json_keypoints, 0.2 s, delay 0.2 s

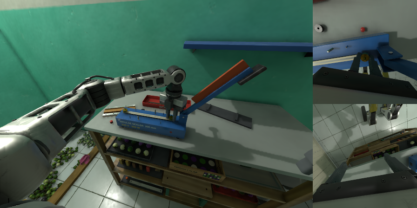R 319 -251 221, 0 0 -100, 0 100 0, 110. L 507 113 90, 0 0 -100, -25 -97 0, 24. Base. Camera 122 33 427, 77 32 -56, 38 -93 0
{"right": {"points": [318.6, -250.9, 340.7, 319.1, -315.8, 220.7, 318.8, -185.8, 220.8]}, "left": {"points": [507.6, 113.9, 210.3, 501.7, 92.2, 90.4, 513.0, 134.7, 90.2]}, "base": [0.0, 0.0, 0.000]}

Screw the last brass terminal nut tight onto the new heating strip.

{"right": {"points": [318.6, -250.7, 340.9, 319.1, -315.6, 220.9, 318.8, -185.6, 221.0]}, "left": {"points": [508.1, 115.3, 210.3, 500.7, 88.9, 90.4, 515.0, 140.7, 90.2]}, "base": [0.2, -0.1, 0.000]}
